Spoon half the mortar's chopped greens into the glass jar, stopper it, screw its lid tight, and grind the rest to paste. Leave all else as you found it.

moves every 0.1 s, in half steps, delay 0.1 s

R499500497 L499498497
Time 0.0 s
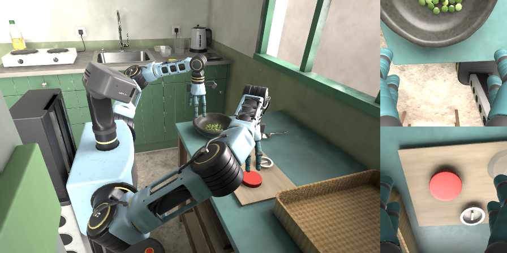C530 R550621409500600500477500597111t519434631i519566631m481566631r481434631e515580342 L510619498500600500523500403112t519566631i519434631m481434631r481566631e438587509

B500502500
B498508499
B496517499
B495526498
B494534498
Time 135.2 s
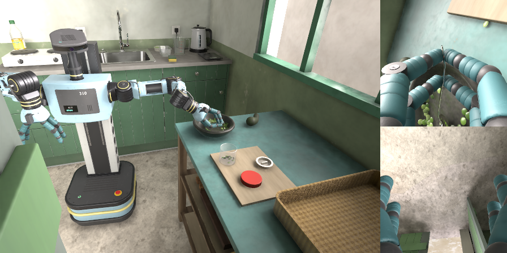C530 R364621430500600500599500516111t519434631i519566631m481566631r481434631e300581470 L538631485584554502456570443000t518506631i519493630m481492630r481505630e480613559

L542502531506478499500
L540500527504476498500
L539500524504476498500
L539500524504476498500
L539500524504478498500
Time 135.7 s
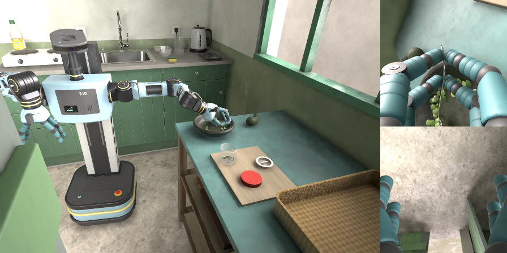C530 R364621430500600500599500516111t519434631i519566631m481566631r481434631e300581470 L549632492583553520468572439000t518506631i519493630m481492630r481505630e481615554

L534500521504480498500
L528500520504482498500
L520502517504486498500
L514502516504490498500
L511502516506492499500
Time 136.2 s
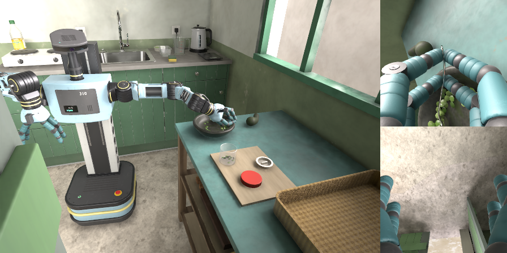C530 R364621430500600500599500516111t519434631i519566631m481566631r481434631e300581470 L554633496580551530476574438000t518506631i519493630m481492630r481505630e481617549

L511500516506492499500
L509500515504492498500
L509502512507494497500
L506504506515496495500
L501506498526496495500t499484492i501525485m501526484r501473481
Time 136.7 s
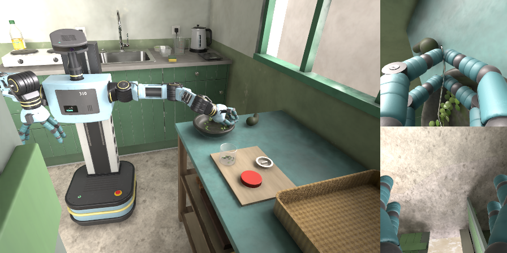C530 R364621430500600500599500516111t519434631i519566631m481566631r481434631e300581470 L556633498579549537480578440000t518506631i519493630m481492630r481505630e481618547

L498506492535498493500
L495502485540500492500
L494494480546500491500
L493486477550500491500
L492480474552500492500
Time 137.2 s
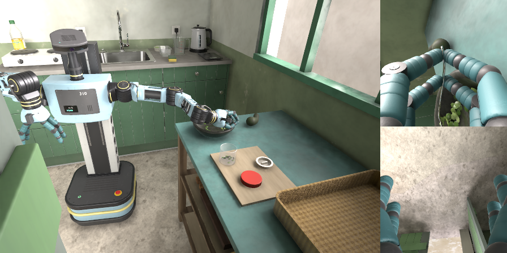C530 R364621430500600500599500516111t519434631i519566631m481566631r481434631e300581470 L556633495581529551485594470000t518506631i519493630m481492630r481505630e481622538

L493478477550500491500
L493482484535500493500
hold
hold
L497496501
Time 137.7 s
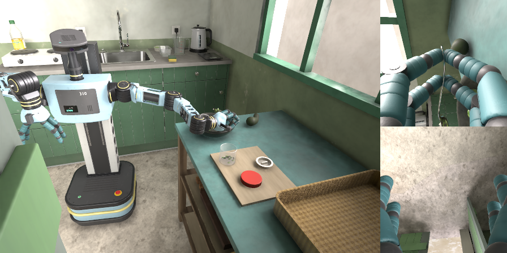C530 R364621430500600500599500516111t519434631i519566631m481566631r481434631e300581470 L556630492582516555489599488000t518506631i519493630m481492630r481505630e479624532

hold
hold
hold
L488492493485514505500
L477486484469526512500
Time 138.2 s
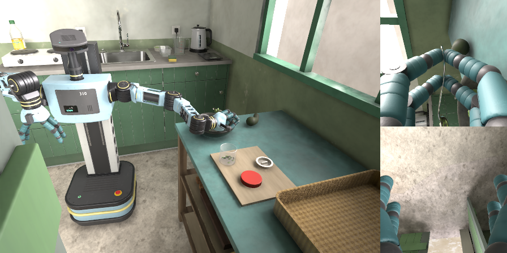C530 R364621430500600500599500516111t519434631i519566631m481566631r481434631e300581470 L555630491583518553488598487000t518506631i519493630m481492630r481505630e480624533

L469480478457534516500
L465478476455536517500
L468478476452536517500
L471482478452536517500
L478494486450528521500
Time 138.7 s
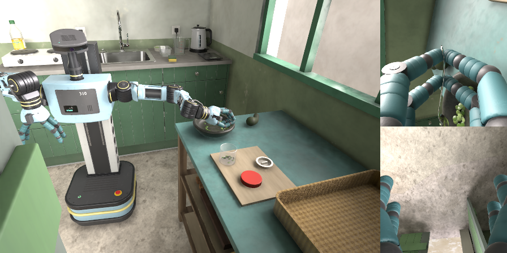C530 R364621430500600500599500516111t519434631i519566631m481566631r481434631e300581470 L549627485589540521470587461000t518506631i519493630m481492630r481505630e481618547

L485506498450520523500
L493518503465510518500
L498526508
L507522516
L514514527500502500500
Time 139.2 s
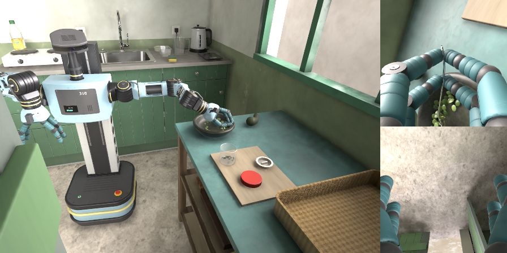C530 R364621430500600500599500516111t519434631i519566631m481566631r481434631e300581470 L548631485585552503458573446000t518506631i519493630m481492630r481505630e480614556

L514508530504502498500
L513504529507500497500
L510504522507500497500
L508504517508500495500
L502506508515500491500
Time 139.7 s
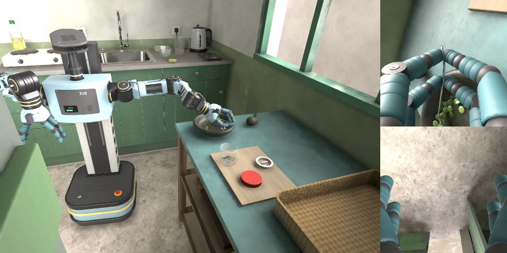C530 R364621430500600500599500516111t519434631i519566631m481566631r481434631e300581470 L551633490587550505459576449000t518506631i519493630m481492630r481505630e480612560

L496506500526500485500
L491506492533500480500
L488502488537500478500
L488494485539500475500
L485488479542500474500
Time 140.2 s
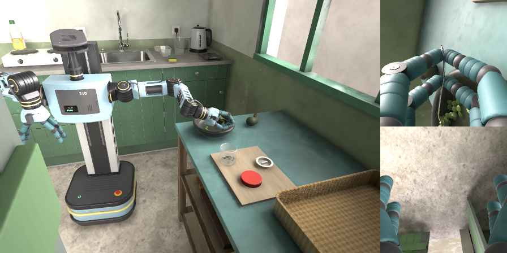C530 R364621430500600500599500516111t519434631i519566631m481566631r481434631e300581470 L550633488593533515472592472000t518506631i519493630m481492630r481505630e480615555

L483482478543500472500
L485478479542500474500
L490482487530500481500
hold
L496494500
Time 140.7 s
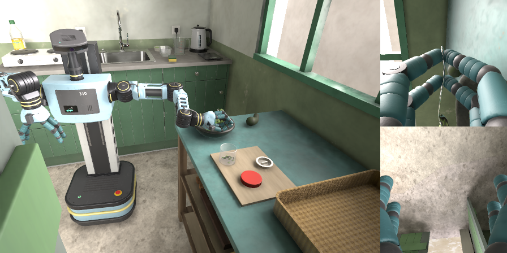C530 R364621430500600500599500516111t519434631i519566631m481566631r481434631e300581470 L548630485596516521485599493000t518506631i519493630m481492630r481505630e481619549

hold
hold
hold
hold
L496494500515498491500
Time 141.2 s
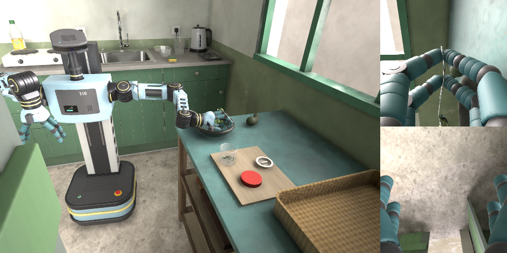C530 R364621430500600500599500516111t519434631i519566631m481566631r481434631e300581470 L548630485597516521486599494000t518506631i519493630m481492630r481505630e481619549

L495492497531498479500
L494492494543498472500
L494492494546500472500
L493492493548500471500t501484492r500473482
L488492488546502472500
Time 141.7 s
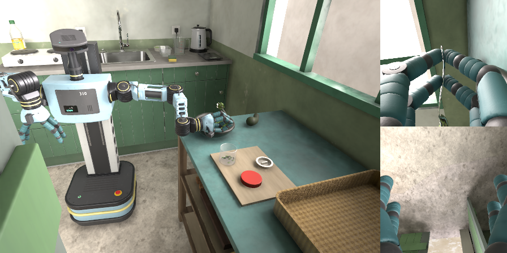C530 R364621430500600500599500516111t519434631i519566631m481566631r481434631e300581470 L548628484597492523503598522000t518506631i519493630m481492630r481505630e481621546

L481494474537510478500
L472496457524522484500
L462500436511536493500
L452504421504544498500
L449506412501550503500
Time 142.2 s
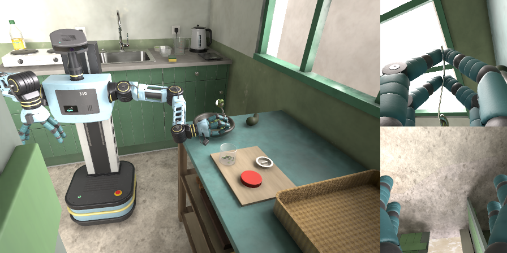C530 R364621430500600500599500516111t519434631i519566631m481566631r481434631e300581470 L542628473598479503518591536000t519506631i519493630m481492630r481505630e481623546

L446506408500552504500
L446506408497554505500
L445506405497554505500
L445506405497554505500
L445508405499554506500
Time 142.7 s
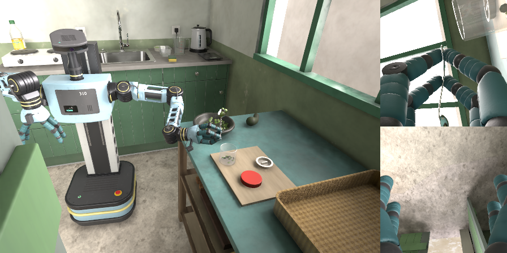C530 R364621430500600500599500516111t519434631i519566631m481566631r481434631e300581470 L531630452593482467527593526000t519506631i519493630m481492630r481505630e481623545

L445508405497554505500e501500487
L447508406497554505500
L447506406497554505500
L449508407498552508500
L449506415497548512500
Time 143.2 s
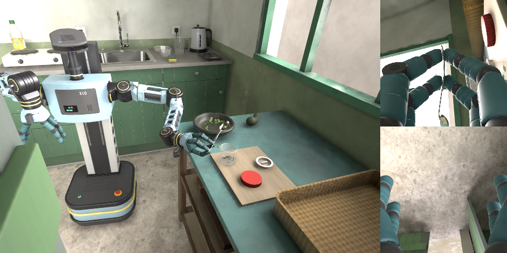C530 R364621430500600500599500516111t519434631i519566631m481566631r481434631e300581470 L519632430574484435531594512000t519506631i519493630m481492630r481505630e481625541

L454502430498542518500
L461496453500528531500
L468488476501516540500
L477476491495508546500
L489464503487504548500
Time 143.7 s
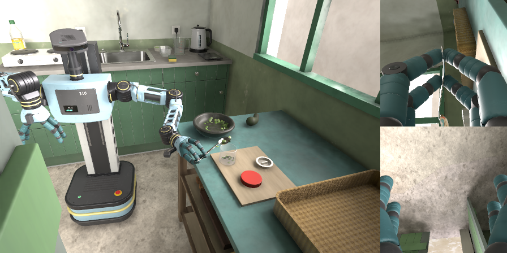C530 R364621430500600500599500516111t519434631i519566631m481566631r481434631e300581470 L512631420563498422511599506000t519506631i519493630m481492630r481505630e480624539

L499452509477502549500
L510442513469500547500
L514438516466500545500
L516436517466500545500
L517434518463502545500
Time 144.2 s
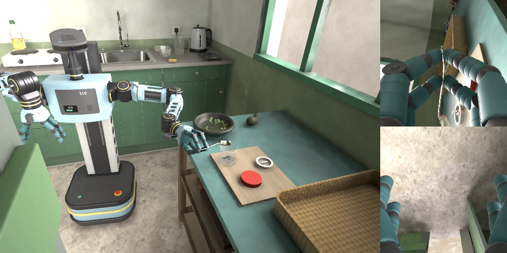C530 R364621430500600500599500516111t519434631i519566631m481566631r481434631e300581470 L514619422561503421472595483000t519506631i519493630m481492630r481505630e481621542

L517434518463502545500
L519436519463500545500
L522438521463500545500
L530448528464500544500
L539454536464500544500t499484491r501473482
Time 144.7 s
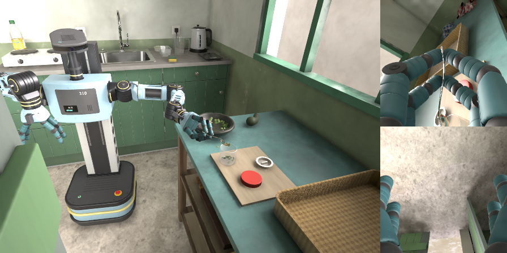C530 R364621430500600500599500516111t519434631i519566631m481566631r481434631e300581470 L520607427560502420443572459000t519506631i519493630m481492630r481505630e481619546

L546460540463500545500
L548462541463500545500
L549466542463500545500
L552468546462500547500
L558476550461500549500
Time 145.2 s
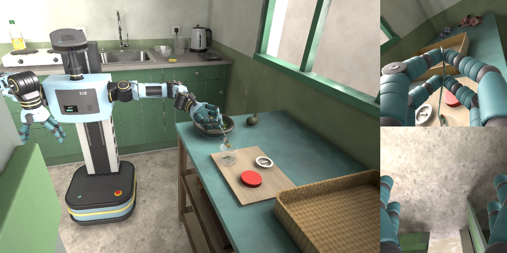C530 R364621430500600500599500516111t519434631i519566631m481566631r481434631e300581470 L529600435560501420426539445000t518506631i519493630m481492630r481505630e481615552

L563484555459500552500
L568490558458500554500e497496531
L566492557459500552500
L546494540470500538500
hold
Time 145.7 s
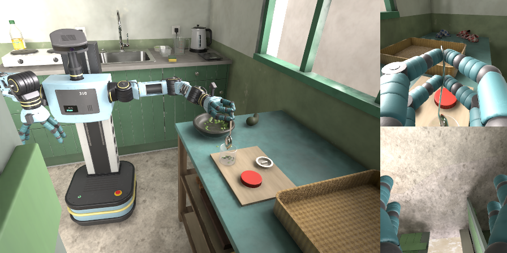C530 R364621430500600500599500516111t519434631i519566631m481566631r481434631e300581470 L544598446559499419420490441000t518506631i519493630m481492630r481505630e480613559

L505498508
hold
hold
hold
hold
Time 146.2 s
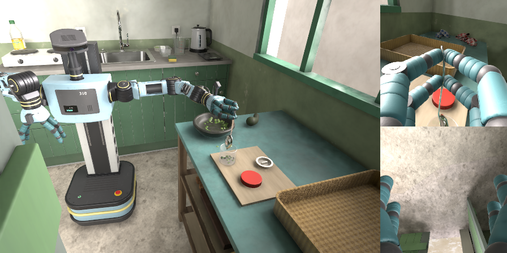C530 R364621430500600500599500516111t519434631i519566631m481566631r481434631e300581470 L544598446559499420420489441000t518506631i519493630m481492630r481505630e480613559

hold
hold
hold
L475470487514500485500
L456448476529500468500
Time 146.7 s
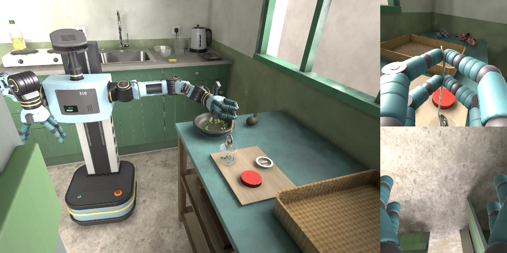C530 R364621430500600500599500516111t519434631i519566631m481566631r481434631e300581470 L543597446559499420420491441000t518506631i519493630m481492630r481505630e480613559

L448456489543500465500
L452484517549500474500
L459514548554500484500
L466536566558500489500
L470548575561498493500
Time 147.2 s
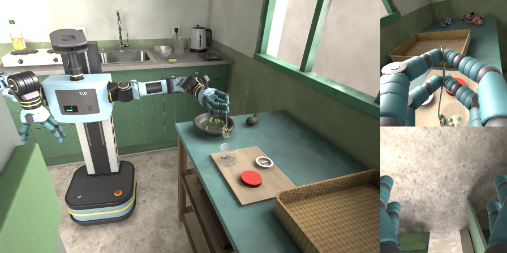C530 R364621430500600500599500516111t519434631i519566631m481566631r481434631e300581470 L534597451561520423422530446000t518506631i519493630m481492630r481505630e479611562

L473552578560498494500
L472554579561496496500
L472554579561496496500
L472554579561496496500
L476550574559496496500e489488521
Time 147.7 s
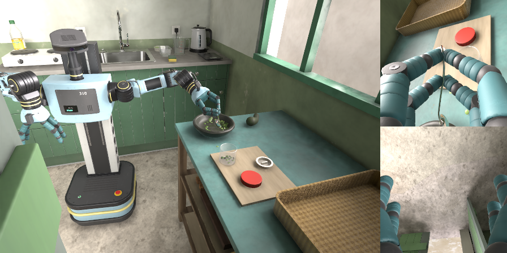C530 R364621430500600500599500516111t519434631i519566631m481566631r481434631e300581470 L529608466564545438425553461000t518506631i519493630m481492630r481505630e475605572

L482536552540496499500e494492510
L489518529523498500500
hold
hold
hold
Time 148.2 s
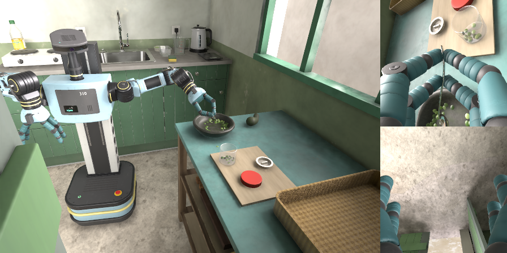C530 R364621430500600500599500516111t519434631i519566631m481566631r481434631e300581470 L527613473565556448425560470000t518506630i519493630m481492630r481505630e474604573

hold
hold
hold
L488508504484516495500
L476522504472530492500
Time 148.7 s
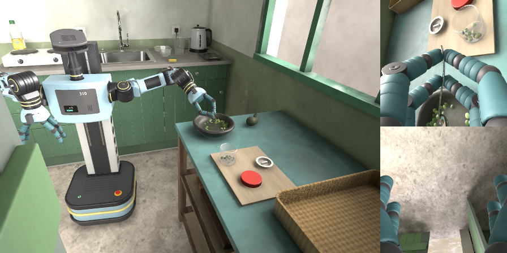C530 R364621430500600500599500516111t519434631i519566631m481566631r481434631e300581470 L526613473564554446425560471000t518506630i519493630m481492630r481505630e473604575

L471532508466536491500
L473536509468532492500
L485534505
L501530503489506498500
L523520500497488498500
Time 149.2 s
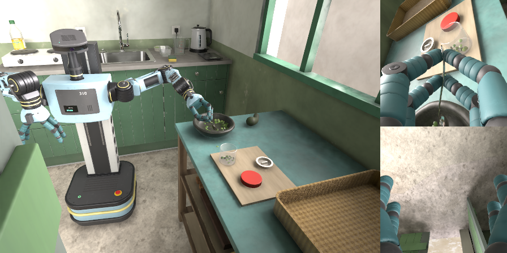C530 R364621430500600500599500516111t519434631i519566631m481566631r481434631e300581470 L523621473556538426424558472000t518506630i519493630m481492630r481505630e467605586

L540510499500474500500
L553502498500466500500i500526484
L557498500500462500500
L558500501503458499500
L558502505507456497500
